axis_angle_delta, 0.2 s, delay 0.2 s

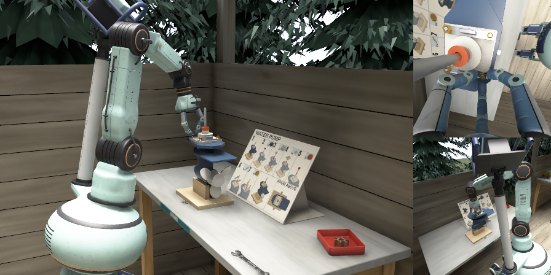R 305 135 1002, 14 -16 -98, -90 39 -19, 20, tips 0 -18 147, 16 9 147, -15 9 146. Base. Camera -430 -1376 1313, 46 87 -20, 88 -47 0

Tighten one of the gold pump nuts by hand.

position: 0.1 -0.2 -0.7; rotation: -0.13 0.16 0.98 49.1; gripper: 2.0; thumb: 0.0 -0.1 0.0; index: 0.1 0.0 0.0; middle: 0.0 0.0 0.0
base: 0.0 0.0 0.0
